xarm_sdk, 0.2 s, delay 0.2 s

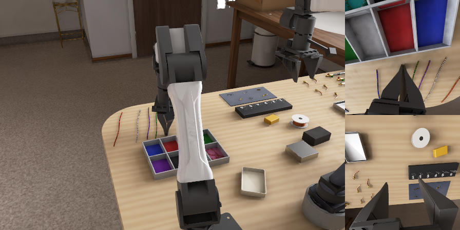R 397 -296 117, -4 5 -100, -4 100 6, 75. L 439 209 12, 3 -2 -100, 48 87 0, 2. Camera -296 510 564, 78 -34 -52, -41 -91 -1
right.set_servo_cartesian([397.3, -295.6, 117.1, 176.8, -1.9, -177.6])
right.set_gripper_position(850)
left.set_servo_cartesian([438.6, 208.7, 12.1, 179.9, 2.0, 151.0])
left.set_gripper_position(28)

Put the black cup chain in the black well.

right.set_servo_cartesian([397.3, -295.4, 117.1, 176.8, -1.9, -177.5])
left.set_servo_cartesian([451.2, 206.1, 38.1, 179.1, 4.1, 150.9])
left.set_gripper_position(25)
